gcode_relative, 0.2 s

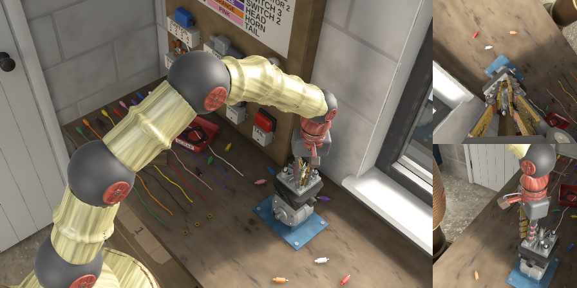R 567 -380 258, 1 0 -100, -31 95 0, 12. Base. Camera -320 -410 1306, 65 21 -73, 32 -95 2

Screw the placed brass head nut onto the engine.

G91 G1 X-0.4 Y0.1 Z-0.1 A0.1 B-0.1 C-24.6 S6.8
